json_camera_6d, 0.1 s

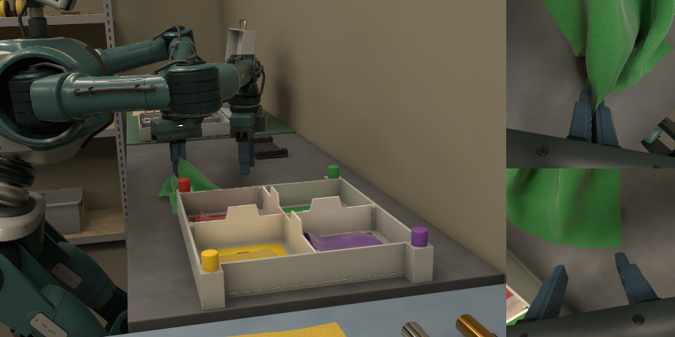R -13 -8 1325, 4 96 27, 16 -27 95, 56. L -176 -1 1438, 3 96 26, -87 16 -46, 2. Base. Camera 401, -4 -97 -25
{"right": {"position": [-0.013, -0.008, 1.325], "rotation": [-0.986, -0.007, 0.164, 0.160, -0.273, 0.949], "gripper": 0.056}, "left": {"position": [-0.176, -0.001, 1.438], "rotation": [0.487, 0.215, -0.846, -0.873, 0.157, -0.463], "gripper": 0.002}, "base": [0.000, 0.000, 0.000]}

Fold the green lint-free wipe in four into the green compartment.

{"right": {"position": [-0.019, 0.005, 1.338], "rotation": [-0.953, -0.043, 0.300, 0.300, -0.268, 0.916], "gripper": 0.053}, "left": {"position": [-0.176, -0.001, 1.438], "rotation": [0.487, 0.215, -0.846, -0.873, 0.157, -0.463], "gripper": 0.004}, "base": [0.000, 0.000, 0.000]}
